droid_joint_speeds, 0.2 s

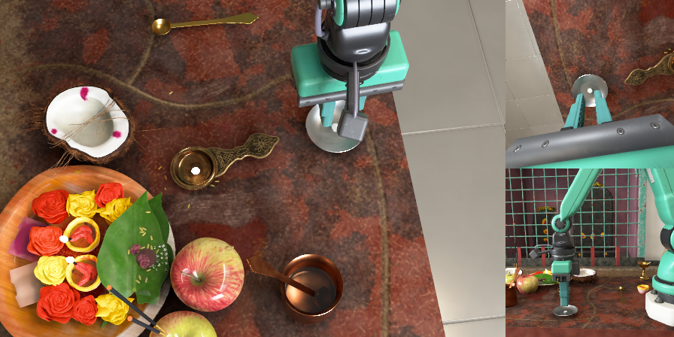R joints -49 15 133 31 0, 210 241 44, 0 0 -100, 76 -65 0, 19. Camera 552 405 748, -29 -26 -92, -63 78 -2

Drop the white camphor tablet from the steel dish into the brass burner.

[0.01, 0.17, 0.03, -0.20, -0.01, 0.83]
